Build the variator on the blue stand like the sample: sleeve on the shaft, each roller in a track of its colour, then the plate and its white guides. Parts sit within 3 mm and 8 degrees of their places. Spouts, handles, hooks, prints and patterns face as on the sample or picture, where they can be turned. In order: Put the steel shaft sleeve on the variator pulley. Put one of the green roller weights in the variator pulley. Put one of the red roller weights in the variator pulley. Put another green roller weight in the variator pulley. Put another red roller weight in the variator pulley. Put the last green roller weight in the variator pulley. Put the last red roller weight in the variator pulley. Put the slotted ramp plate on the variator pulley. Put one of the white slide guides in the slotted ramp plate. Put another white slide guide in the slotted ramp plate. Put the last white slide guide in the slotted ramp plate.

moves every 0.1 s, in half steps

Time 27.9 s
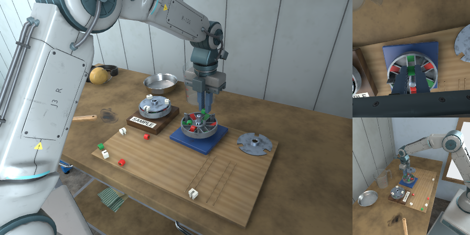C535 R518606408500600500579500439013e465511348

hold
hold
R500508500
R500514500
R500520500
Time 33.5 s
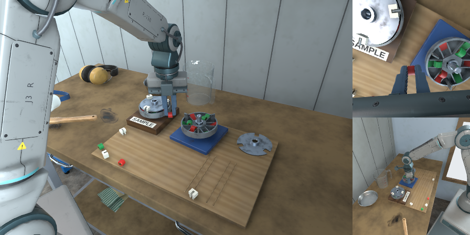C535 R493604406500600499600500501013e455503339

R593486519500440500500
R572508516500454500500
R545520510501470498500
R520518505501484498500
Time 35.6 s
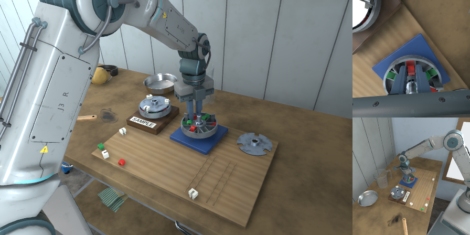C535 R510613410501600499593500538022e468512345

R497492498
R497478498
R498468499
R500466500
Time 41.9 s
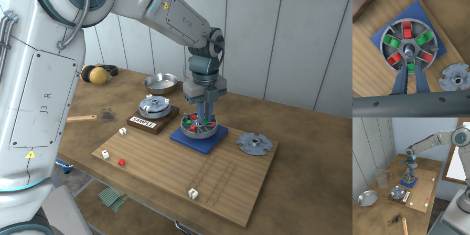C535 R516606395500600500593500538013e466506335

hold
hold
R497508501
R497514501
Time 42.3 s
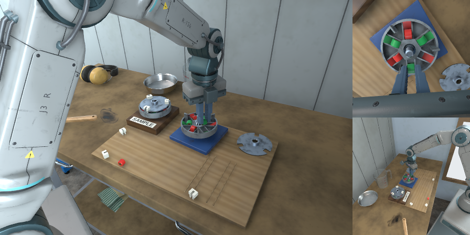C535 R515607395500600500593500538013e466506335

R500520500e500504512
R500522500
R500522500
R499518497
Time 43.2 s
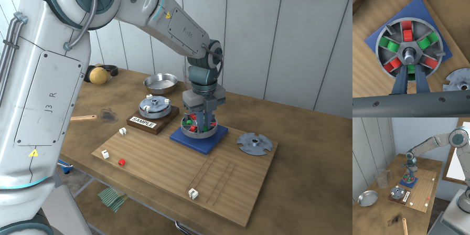C535 R515613395500600500593500538013e467507337

R500500500500500500510
R500500500500500500503
R500494500
R498478499
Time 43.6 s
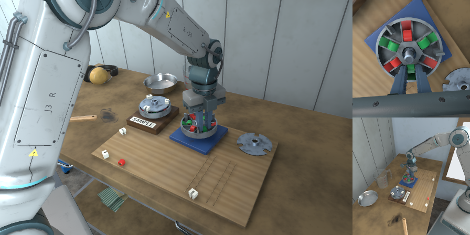C535 R515612395500600500593500538016e467507337

R500466500
R500464500
R490474497500498500500
R477488491500492500500
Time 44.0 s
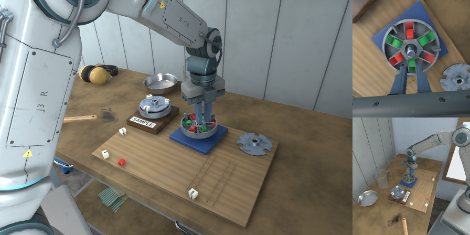C535 R514606394500600500592500539016e465505335

R453498482500484500510
R426504473500476500500
R406512466500470500500
R403518464500468500500
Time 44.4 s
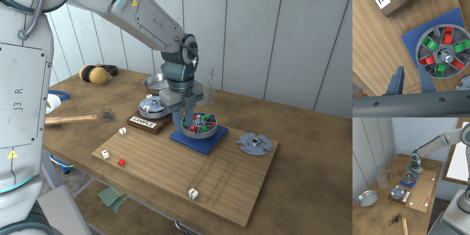C535 R497607388501600500583499556026e457500329

R404522465499468502500
R403524464499468502500
R403524464500468500500
R404524465500468500500
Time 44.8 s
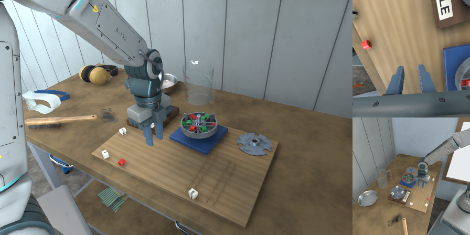C535 R477612381501600500567499574026e447496323

R404524465499468502500
R404524465499470502500
R416520470500474500500
R441514477500480500500
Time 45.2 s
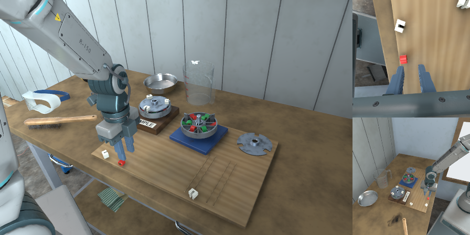C535 R458617374501600500550500586026e439493318

R468508488499488502500
R487504495499496502500
hold
hold
hold
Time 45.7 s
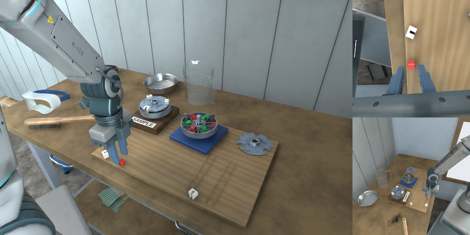C535 R455618373500600500547500588026e438493317

R500506500
R500514500500502500500
R499518502
R501518503
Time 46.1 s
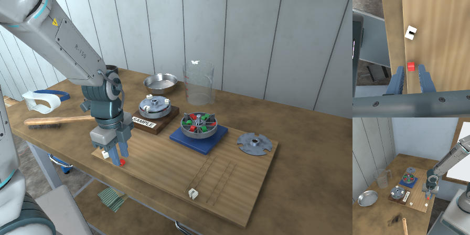C535 R455620373500600500548500588026e440494319

R500512500
R501506498
hold
hold
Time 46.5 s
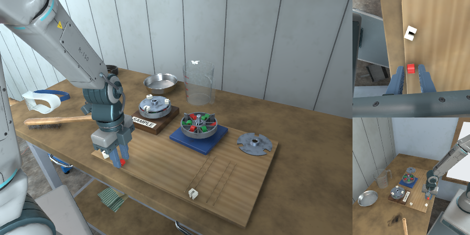C535 R455622373500600500548500588026e441494321

R500500500500500500484
hold
hold
hold
hold
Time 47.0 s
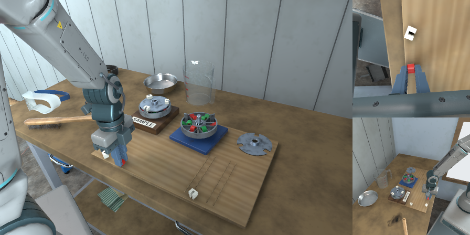C535 R455622373500600500548500588013e441494321

R500494500500500500497
R502488501500500500505
R515476506500498500500
R531466514500496500500
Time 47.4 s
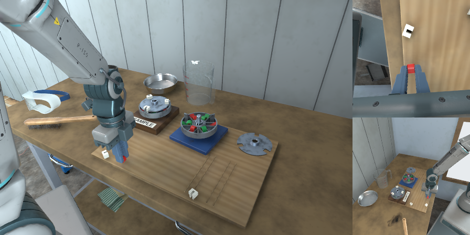C535 R457618374500600500547500588013e440494319

R558460524500490500500
R579460535500486500500
R591462539500486500500
R591462539500486500500
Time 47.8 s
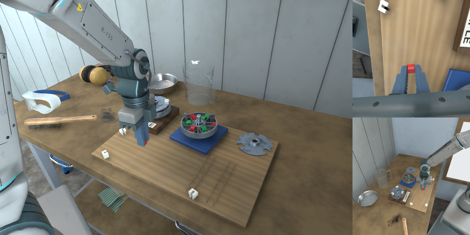C535 R474610381499600500539501592013e444494320

R589460538500486500500
R590462536501486498500
R590462536501486498500
R589464538500486500500
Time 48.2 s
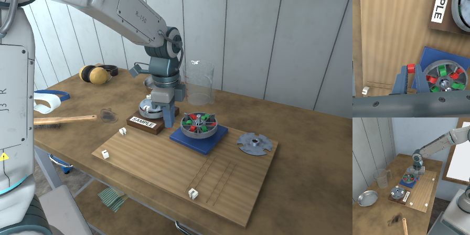C535 R493601389500600500529500596013e452497324

R590472541500486500500
R591484539501486498500
R589498538501486498500
R586512536500486500500
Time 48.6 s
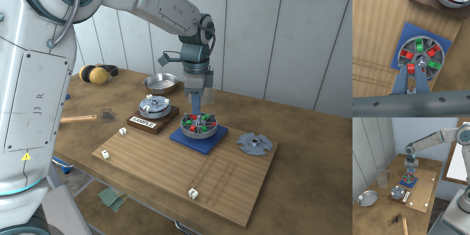C535 R512599397500600499518501598013e464503331

R566528529500490500500
R543534518501494498500
R518528508
R505518503
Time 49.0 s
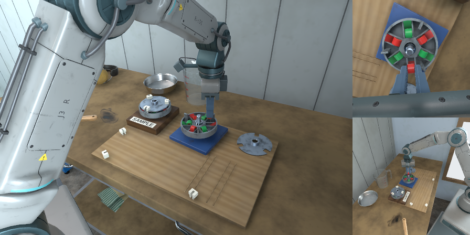C535 R521605401500600499514501599013e473510336

R500508500
hold
hold
hold
R498506499
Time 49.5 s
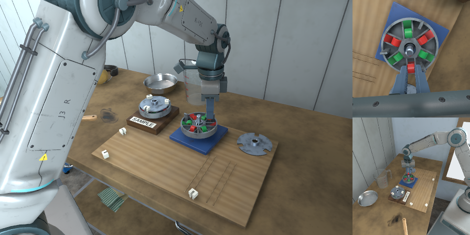C535 R521606401500600500514500599013e473510336

R498514499
R498522499
R500524500
R500522500
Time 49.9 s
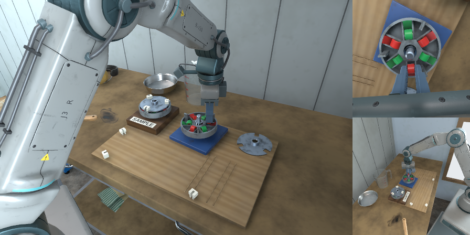C535 R520610401500600499514500599013e474511337

R500518500
R500512500
R500508500
hold
